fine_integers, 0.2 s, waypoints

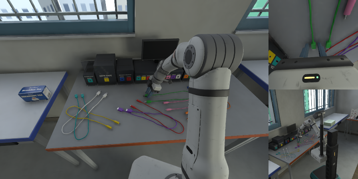R 528 240 17, -15 31 -94, -90 -44 0, 32. Base. Head 17 46. Camera 1 174 603, 66 21 -72, 30 -95 0
52753,24033,1702,-24804,15545,4420,3156,0,0,0,3040,7998

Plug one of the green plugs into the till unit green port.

52765,24038,1192,-24806,15545,4420,3156,-25,0,1,3037,7998
